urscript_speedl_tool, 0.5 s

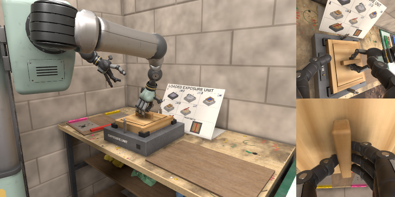R -31 323 1133, -28 94 20, -65 -3 -76, 16, tips 0 -19 144, 23 15 147, 0 15 146, -23 15 146. L -168 133 1255, 79 61 8, 48 -54 -69, 62, tips 0 47 145, 23 -102 129, 0 -33 147, -23 -103 129. Base. Camera 477, 0 21 98, 100 2 0

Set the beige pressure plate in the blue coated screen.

speedl(in_tool([0.008, -0.001, 0.023, 0.00, 0.00, 0.00]), a=5) # right
rq_move(252) # right
set_thumb([0.000, 0.000, 0.000]) # right
set_index([0.000, 0.000, 0.000]) # right
set_middle([0.000, 0.000, 0.000]) # right
set_ring([0.000, 0.000, 0.000]) # right
speedl(in_tool([0.000, 0.000, 0.000, 0.00, 0.00, 0.00]), a=5) # left
rq_move(171) # left
set_thumb([0.000, -0.022, 0.000]) # left
set_index([0.000, 0.000, 0.000]) # left
set_middle([0.000, 0.011, -0.002]) # left
set_ring([0.000, 0.000, 0.000]) # left
set_base([0.000, 0.000, 0.000])
